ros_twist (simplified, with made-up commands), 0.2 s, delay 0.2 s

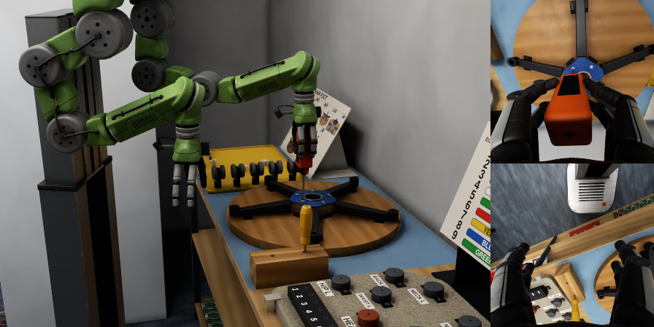R 264 -182 220, 0 0 -100, 0 100 0, 126, tips 18 -74 147, 18 74 147, -18 74 147, -18 -74 147. L 533 156 235, 3 -2 -100, -26 96 -2, 34, tips 20 22 145, 18 -27 146, -18 -25 146, -18 25 146. Base. Camera 629 -1594 782, -15 94 -32, 99 15 -1

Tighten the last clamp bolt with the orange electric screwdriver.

right_twist: {linear: {x: 0.000, y: 0.000, z: 0.000}, angular: {x: 0.00, y: 0.00, z: 0.00}}
right_gripper: {position: 0.126}
right_thumb: {thumb_x: 0.000, thumb_y: 0.000, thumb_z: 0.000}
right_index: {index_x: 0.000, index_y: 0.000, index_z: 0.000}
right_middle: {middle_x: 0.000, middle_y: 0.000, middle_z: 0.000}
right_ring: {ring_x: 0.000, ring_y: 0.000, ring_z: 0.000}
left_twist: {linear: {x: -0.002, y: -0.002, z: -0.004}, angular: {x: 0.00, y: 0.00, z: 0.00}}
left_gripper: {position: 0.019}
left_thumb: {thumb_x: 0.000, thumb_y: 0.000, thumb_z: 0.000}
left_index: {index_x: 0.000, index_y: 0.000, index_z: 0.000}
left_middle: {middle_x: 0.000, middle_y: 0.000, middle_z: 0.000}
left_ring: {ring_x: 0.000, ring_y: 0.000, ring_z: 0.000}
cmd_vel: {linear: {x: 0.000, y: 0.000}, angular: {z: 0.00}}
